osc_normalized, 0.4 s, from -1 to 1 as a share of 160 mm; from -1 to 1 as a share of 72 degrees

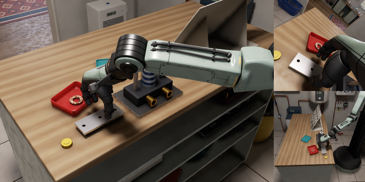R 659 224 65, 0 0 -100, 97 -26 0, 64, tips 19 15 149, 31 98 150, 8 98 150, -13 48 80. Camera 208 685 628, 45 -64 -62, -81 -58 2

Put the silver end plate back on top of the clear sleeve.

[-0.003, 0.005, -0.149, -0.006, -0.005, 0.000, -0.12, 0.000, 0.000, 0.000, 0.000, 0.000, 0.000, 0.000, 0.000, 0.000, 0.000, 0.000, 0.000]
